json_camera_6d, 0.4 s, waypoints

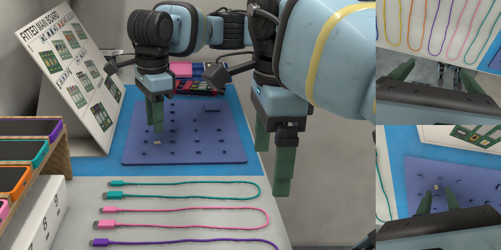R -72 -4 912, 1 91 42, -40 -38 84, 33. L 114 53 573, 0 91 41, -4 -41 91, 110. Base. Camera 426, 0 -91 -41
{"right": {"position": [-0.072, -0.004, 0.912], "rotation": [-0.918, 0.176, -0.355, -0.396, -0.382, 0.835], "gripper": 0.033}, "left": {"position": [0.114, 0.053, 0.573], "rotation": [-0.999, 0.016, -0.034, -0.037, -0.412, 0.910], "gripper": 0.110}, "base": [0.000, 0.000, 0.000]}

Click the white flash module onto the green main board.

{"right": {"position": [-0.075, 0.005, 0.907], "rotation": [-0.916, 0.172, -0.363, -0.402, -0.380, 0.833], "gripper": 0.033}, "left": {"position": [0.114, 0.052, 0.573], "rotation": [-0.999, 0.016, -0.034, -0.037, -0.413, 0.910], "gripper": 0.110}, "base": [0.000, 0.000, 0.000]}
